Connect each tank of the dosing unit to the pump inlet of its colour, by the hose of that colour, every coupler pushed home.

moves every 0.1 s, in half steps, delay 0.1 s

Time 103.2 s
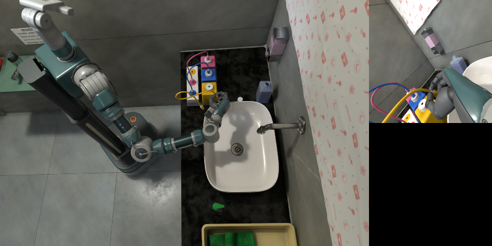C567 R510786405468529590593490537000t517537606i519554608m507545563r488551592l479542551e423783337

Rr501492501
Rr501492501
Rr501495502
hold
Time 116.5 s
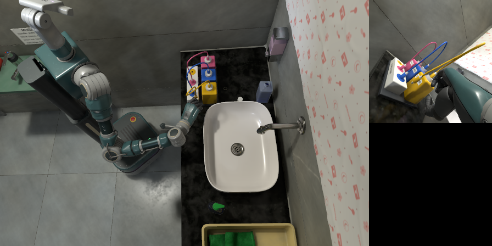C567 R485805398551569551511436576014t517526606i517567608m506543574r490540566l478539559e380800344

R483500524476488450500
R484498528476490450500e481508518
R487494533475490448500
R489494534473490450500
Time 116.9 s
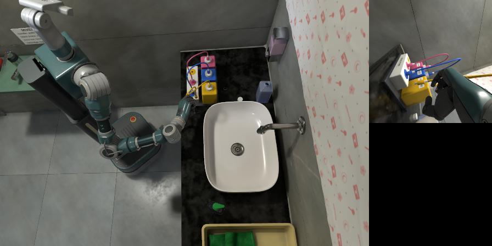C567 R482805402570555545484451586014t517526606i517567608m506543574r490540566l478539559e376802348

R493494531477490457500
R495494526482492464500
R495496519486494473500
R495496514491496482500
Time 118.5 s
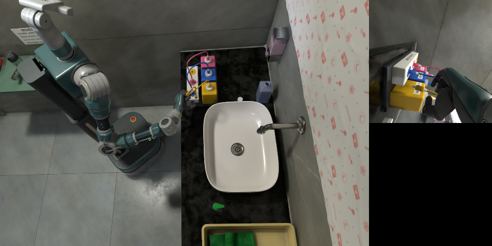C567 R481803409583536542464477590014t517526606i517567608m506543574r490540566l478539559e374804352

R517510532495518474500t500502499i500498499m499500500r501500500l501500501e489502509
R521508524498514481500t501507498i501494498m500500499r500500498l501500499e503498498
R519506515499506488500t500499501i499502501m500500501r500500501l500500501
R513504507
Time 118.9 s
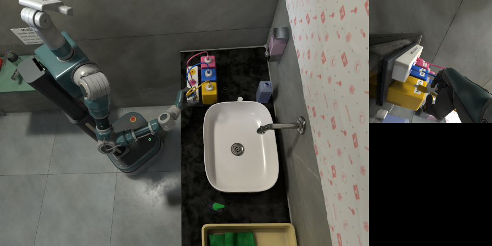C567 R486805415593521531471486595006t518532605i518562606m506543573r490540565l479539559e373805354

R505500503r500500501
R501500502
hold
hold
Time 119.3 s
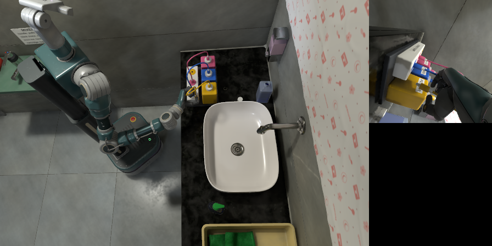C567 R487805415593520531471487595010t517529606i517565608m506543574r490540566l479539560e374805354

Rt500502500i500497500
R496498501503502500500t500505500i500495500
hold
R498498501500500500500i500495500
Ri500495500
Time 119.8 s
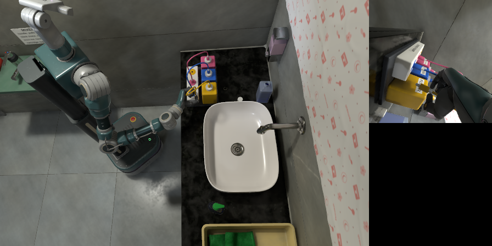C567 R487805415593520531472486595003t517534606i518561608m506543574r490540566l479539560e373805354

R498500501t500501500i501495500
Rt500502500i501495500
Rt500503500i500495500
Rt500499500i500499500
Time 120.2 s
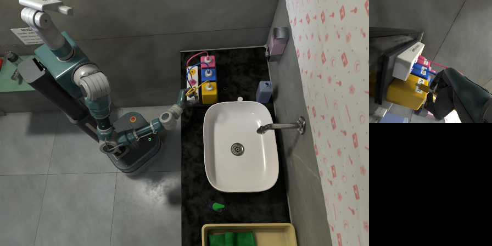C567 R487805415593520531471486595000t517535607i519555609m506543574r490540566l479539560e373805354

Rt501506497i501494496m500500499r500500499l500500499
Rt502512493i503488492m500500497r500500497l500500497
Rt502516491i503485490m500500497l501500497
Rm500500497r500500497
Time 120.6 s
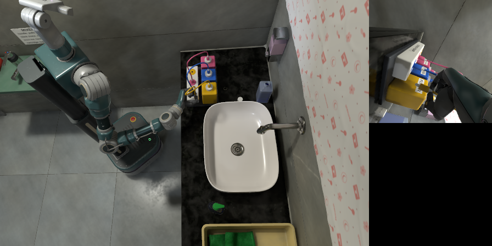C567 R487805415593520531471486595000t518537605i519553607m506543571r490540564l479539557e373805354

Rm500500497r500500497l501501498
Rm500500497l500500498
Rm500500497r500500497l500500498
Rm500500497l500500498
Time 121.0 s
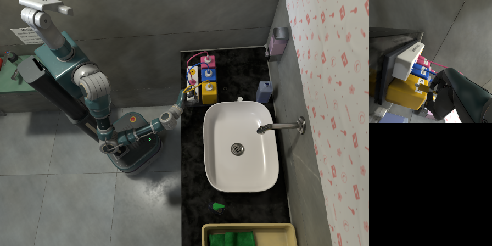C567 R487805415593520531471486595000t518537605i520553607m506543567r490540560l479540555e373805354

R496498501498500501500t502519489i503482488m500500497r500501497l500501498
R487498500496496508500t503523484i505478483l500501498
R477496500494494515500m500501498r500501498l500501498
R466494499490490523500t503523484r500501498
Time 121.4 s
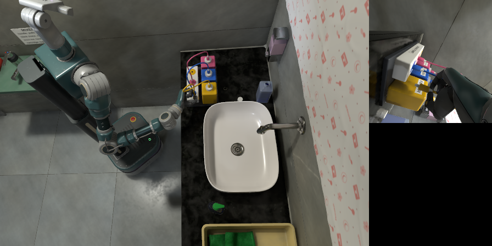C567 R485805415591526533470487594000t518538605i519553607m506544564r490541557l478541552e374803351

R458492502488488530500l500501499
R453490509486486534500t503523484m500501499r499501499
R454492519484486538500r499502499
R459494535482488539500
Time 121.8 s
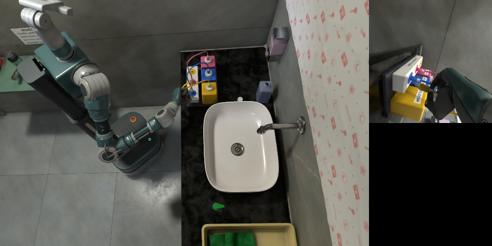C567 R475804417579550537464488593000t518538605i519553607m506545563r490542556l478542551e379797339

R465498550481490538500
R476500564480494533500
R485500572479502529500e591512528
R489502580480510520500e582524553
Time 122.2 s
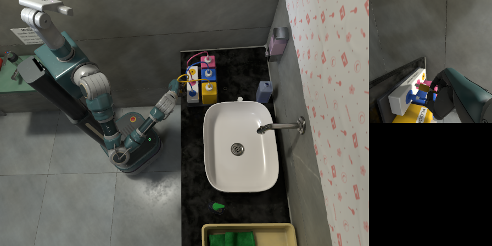C567 R470805428563572530463493593000t518538605i519553607m506545563r490543556l478542551e396796339

R490504581480516510500e566530568
R491506576483520501500e542534576
R493504566487524493500
R499500557492526486500
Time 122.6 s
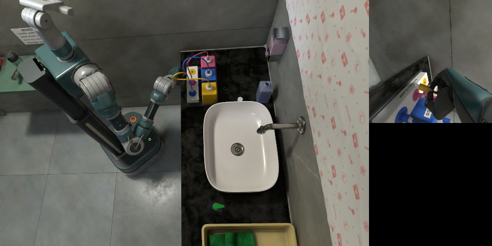C567 R468807442563576514475503597000t518538605i519553607m506545563r490543556l478542551e405801351

R507498551495528481500
R513498546497528477500
R518498539497528474500
R523496536499528470500
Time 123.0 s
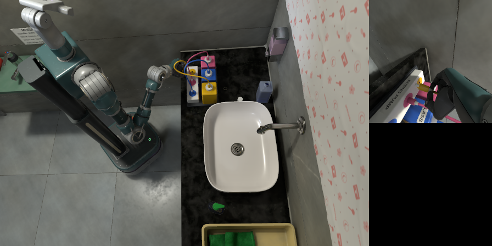C567 R472806453576565496498508600000t518538605i519553607m506545563r490543556l478542551e401809370

R527496535501528466500
R533496535504528464500e480510539
R536500533506524462500e500502520
R534504524506520465500e511498507
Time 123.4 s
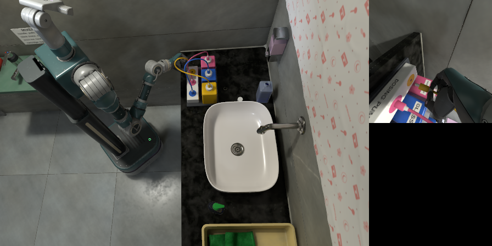C567 R479805459587546482519503598000t518538605i519553607m506545563r490543556l478542551e397812379

R527506515505514471500e508500504
R515506509503508478500e506500498
R505506503502504486500e503498495
hold
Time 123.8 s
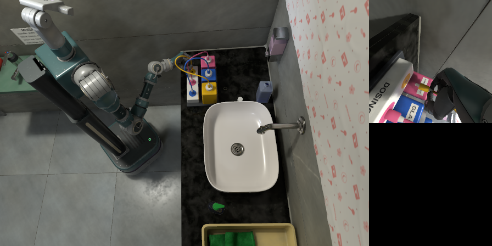C567 R483806462592531476526497596000t518538605i519553607m506545563r490543556l478542551e398812380

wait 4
R497498500
hold
R497498500
hold
hold
R497506500
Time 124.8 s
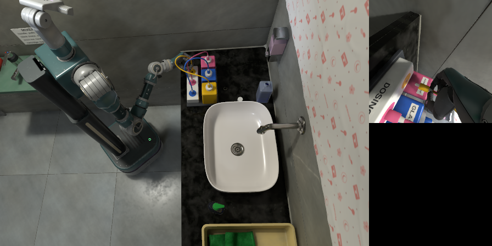C567 R483806461592531476526497596000t518538605i519553607m506545563r490543556l478542551e398812379

R499514498
R499518498
R498518501
R498514501
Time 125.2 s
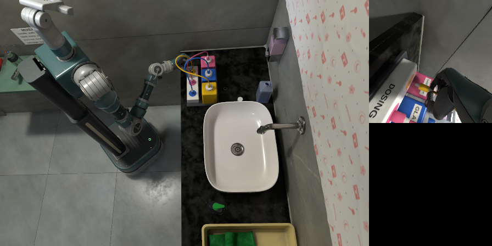C567 R484809461592531476526497596000t518538605i519553607m506545563r490543556l478542551e397812379

R498510501
hold
hold
hold
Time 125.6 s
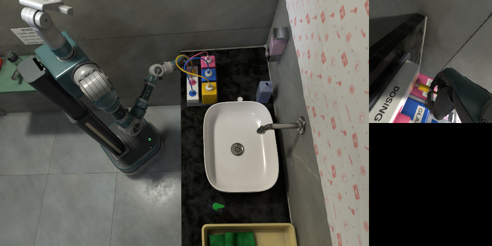C567 R484811461592531476526497596000t518538605i519553607m506545563r490543556l478542551e397812379

R496502501
R496506501
R496510501496500501500
R496514501491500502500
R496520498
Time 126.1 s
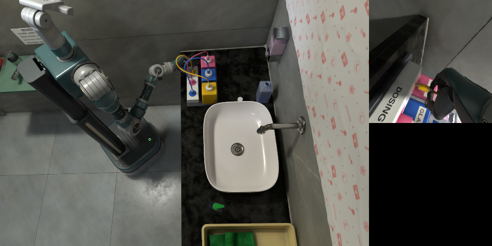C567 R483813461592531475526499597000t518538605i519553607m506545563r490543556l478542551e396812379

R496526495496502501500
R496532495
R496536495
R496538495t504523484
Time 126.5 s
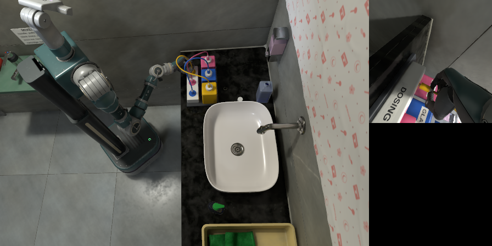C567 R483815461592530475527500596000t516539603i519553607m506545563r490543556l478542551e395812379

R495538494t505521486
Rt505516494i506478481
R490532503
Rt506515495i506479480
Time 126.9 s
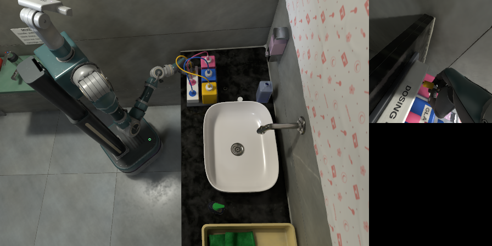C567 R484816459592530474527499596000t515547598i519549609m506546563r490543556l478542551e395812378

Rt506516494i506478478
hold
R493534501
R493536498
R492538496
R492538499
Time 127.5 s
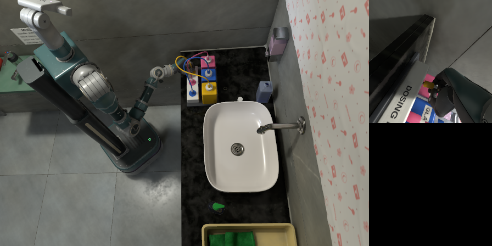C567 R484816459592530475527499596000t515548598i519549609m506546563r490543556l478542551e395812377

hold
hold
R492518503t506512496i506480480
R495508504t506511497i505482482
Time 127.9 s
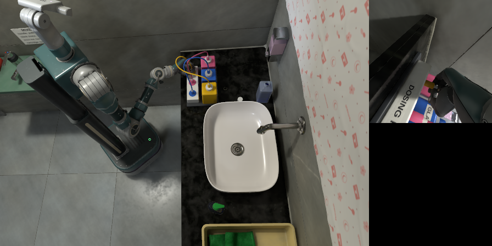C567 R484817458592531474527500596000t515548598i519549609m506546563r490543556l478542551e395812377

R497502502t505510498i505483483
R497500502t504509499i504484484
R497500502t504508499i504484485
Rt504508500
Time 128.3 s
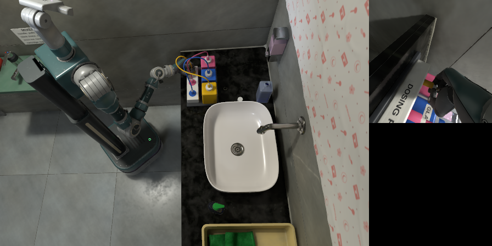C567 R484816458591531474527501596000t516547598i519549609m506546563r490543556l478542551e396812377

Ri504485486
hold
Rt504507499
Rt503501503i502493491m500498502r500499502l500499501
Rt502489507i500507496m500499504r500498505l501499503
Rt501482508i498517498m500499506r501496507l501498507
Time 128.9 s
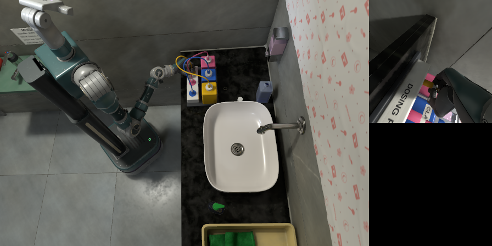C567 R484816458592531474527501596000t517546599i519552609m506545564r490542558l478541552e396812377

R497502502t501479508i498515498m500499510r500498507l501498506
Ri498511499m500499510r500500505
R500502500500500500500t500495500i499506499m499501510r500501504l500500502
R503502500i500501500m499502509r500500502
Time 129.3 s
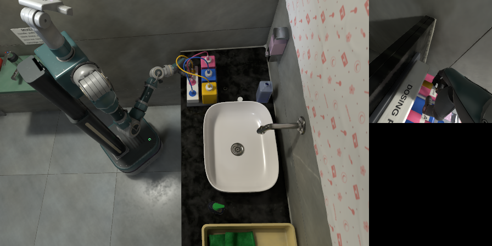C567 R483816459592531475527501596015t517526607i517569607m507542572r490540566l479539559e395812377

Rl500500501
hold
Ri500499500
Rm500503505
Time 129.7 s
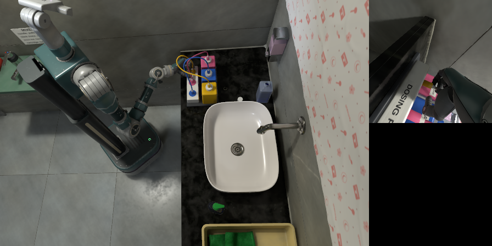C567 R483816458592531475526500597014t517526606i517568607m506543575r490540567l478539560e395812376

hold
hold
Rm499503504
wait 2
R503502500m500503504
R491498505
R475494510m500503504
R454488516i500499500m500503503e486502501
R438486518500500500500m500501500e495500494
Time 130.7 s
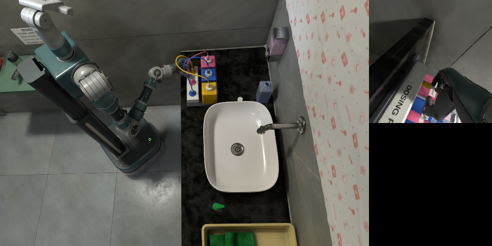C567 R480815460592531475526501596016t517526606i517568608m506545578r490540567l478539560e393812377

R435498515m500500498e491500492
R443512514m500499498e489500496
R457518513e496500498
R475518510m500499499e505500496
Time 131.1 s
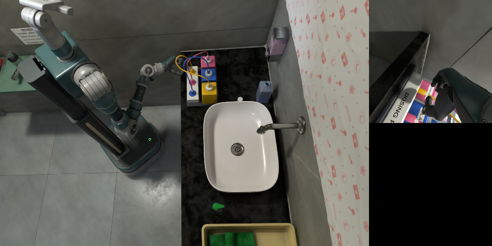C567 R468816463592531475526501596015t517526606i517568608m506545576r490540567l478539560e391812376

R488510504m500499499e506500498
Rm500499499
Rm500499499
hold
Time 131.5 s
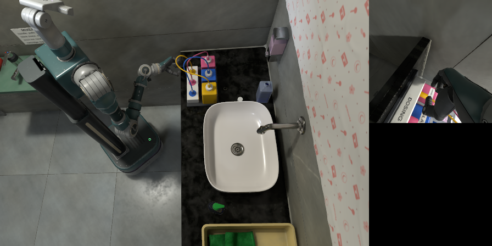C567 R466818464592531475526501596015t517526606i517567608m506544575r490540567l478539560e392812375

R494500502t500497500i500503500
R477500506t499492501i499509500
R456500512t498488504i498512503e492500503
R437498516t498491503e498500504
R431500519e502500506
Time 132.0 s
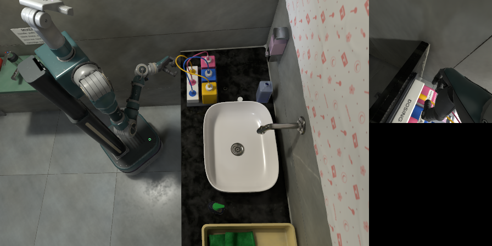C567 R458818466592531475526501596031t516515609i515579610m506544574r490540567l478539560e391812376

R440500517e506500508
R459500512e503500508
R479500506
hold
